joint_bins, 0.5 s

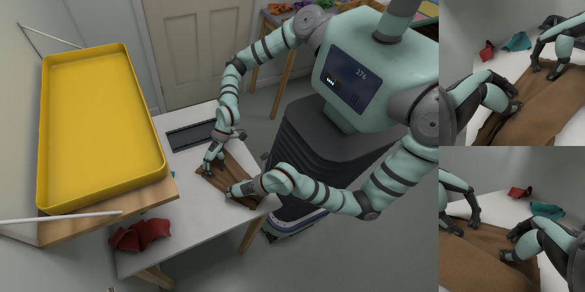R joints 46 37 -53 102 49 -62 84, 500 -25 16, -8 43 -90, 99 17 -1, 25, tips 13 20 104, 18 59 105, 4 58 105. L joints 20 13 -21 111 41 -86 68, 473 62 16, -2 -44 -90, -100 0 3, 15, tips 12 -25 104, 18 -54 106, 3 -53 105. Torso joints 227. Base. Camera 673 336 709, -26 -53 -80, -91 40 3

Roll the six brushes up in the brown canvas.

124 125 132 131 120 118 143 98 128 126 128 128 130 128 127 132 129 132 131 130 123 138 129 122 78 128 131 128 128 125 128 128 122 129 128 128 128 128
